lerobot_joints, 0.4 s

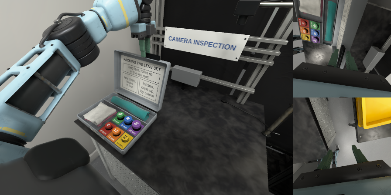R joints 138 66 -97 116 101 -95 50, 444 -325 174, 0 0 -100, 1 -100 0, 61. L joints 139 30 -88 35 94 -109 96, 649 385 303, 2 -8 -100, 100 0 2, 24. Torso joints 370. Base. Head 36 38. Camera 197 51 484, 64 46 -62, 59 -81 0
{"right_j1.pos": 137.5, "right_j2.pos": 65.6, "right_j3.pos": -96.6, "right_j4.pos": 116.2, "right_j5.pos": 101.0, "right_j6.pos": -95.4, "right_j7.pos": 50.4, "right_grip.pos": 55, "left_j1.pos": 139.2, "left_j2.pos": 30.4, "left_j3.pos": -88.0, "left_j4.pos": 34.8, "left_j5.pos": 94.5, "left_j6.pos": -108.9, "left_j7.pos": 96.1, "left_grip.pos": 22, "t1.pos": 369.6, "forward.pos": 0.0, "left.pos": 0.0, "turn_left.pos": 0.0, "pan.pos": 36.0, "tilt.pos": 38.0}

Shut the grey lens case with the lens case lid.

{"right_j1.pos": 137.5, "right_j2.pos": 65.6, "right_j3.pos": -96.6, "right_j4.pos": 116.2, "right_j5.pos": 101.1, "right_j6.pos": -95.4, "right_j7.pos": 50.4, "right_grip.pos": 55, "left_j1.pos": 139.0, "left_j2.pos": 30.3, "left_j3.pos": -88.0, "left_j4.pos": 34.7, "left_j5.pos": 94.4, "left_j6.pos": -109.1, "left_j7.pos": 96.1, "left_grip.pos": 22, "t1.pos": 369.6, "forward.pos": 0.0, "left.pos": 0.2, "turn_left.pos": 0.0, "pan.pos": 36.0, "tilt.pos": 38.0}
